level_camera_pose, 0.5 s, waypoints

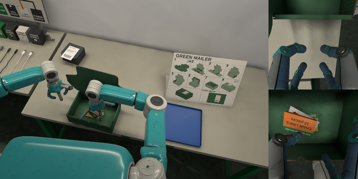R -133 1031 559, 0 100 -1, 49 -1 -87, 56, tips 0 -35 123, 95 0 110, 0 35 123, -96 0 108. L -351 1010 646, 0 100 0, 50 0 -87, 43, tips 0 28 123, 28 0 123, 0 -29 124, -28 0 123. Base. Camera 1983, 5 82 57, 100 -6 0
R467758390500600499549499413056t500500500i500500500m500500500r500500500 L412752412500600500550500413043t500500500i500500500m500500500r500500500 B500500500

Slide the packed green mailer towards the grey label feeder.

R473756385500600499589499455057i501500499
